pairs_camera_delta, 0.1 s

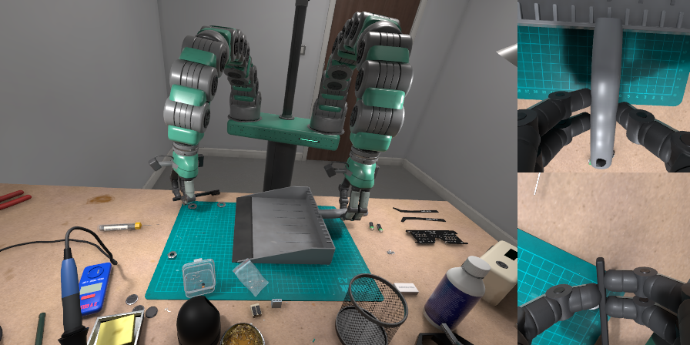R -207 74 646, -20 86 48, -54 -50 68, 1, tips 0 -10 129, 12 7 130, -12 7 130. L 223 98 604, -8 88 47, -4 -48 88, 16, tips 0 17 145, 12 -16 147, -12 -16 147. Camera 1214, 7 -88 -48

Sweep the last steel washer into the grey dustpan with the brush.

R: position x=+10 y=+7 z=-9 rotation rx=+0.6 ry=-7.2 rz=-3.9 grip=-1 thumb thumb_x=+0 thumb_y=+15 thumb_z=-11 index index_x=+0 index_y=-12 index_z=-7 middle middle_x=+0 middle_y=-13 middle_z=-8 | L: position x=+0 y=+0 z=+0 rotation rx=+0.1 ry=+0.0 rz=+0.0 grip=-15 thumb thumb_x=+0 thumb_y=-27 thumb_z=-15 index index_x=+0 index_y=+23 index_z=-10 middle middle_x=+0 middle_y=+23 middle_z=-10
